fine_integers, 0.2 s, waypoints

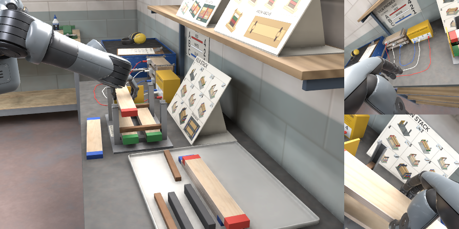R 592 -23 159, 0 -1 -100, 84 -55 0, 51, tips 17 14 124, 27 81 125, 6 82 125, -16 82 121. L 481 397 337, 0 0 -100, -100 0 0, 96, tips 17 13 122, 29 -106 123, 6 -107 125, -18 -107 121. Camera -331 -1139 625, 69 63 -36, 67 -74 0
59214,-2302,15916,27627,14893,-88,5146,1651,1356,12375,2669,8135,12476,560,8169,12469,-1572,8184,12088,48076,39694,33673,22209,-22210,-6,9600,1691,1272,12193,2906,-10602,12347,560,-10694,12458,-1799,-10700,12100

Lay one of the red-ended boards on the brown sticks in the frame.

59344,-2043,9994,27567,15017,-60,3709,2076,5553,11068,2471,5704,11980,560,6738,12171,-1569,7664,12019,48057,39764,33704,22293,-22126,-2,9600,1691,1272,12193,2906,-10602,12347,560,-10694,12458,-1799,-10700,12100
